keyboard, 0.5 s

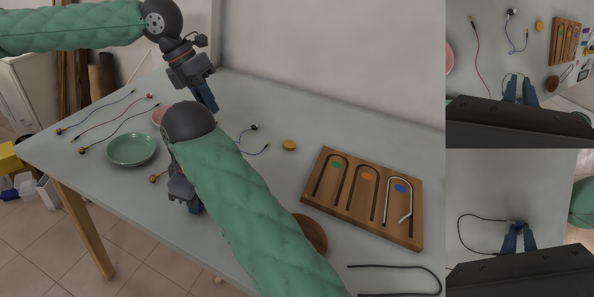R -30 470 356, 5 100 4, -37 5 -93, 15. L -9 345 539, 50 84 -18, 60 -49 -64, 14. Camera 484, 4 66 75, 100 -6 0

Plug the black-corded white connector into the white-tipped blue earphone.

R> r1 z10
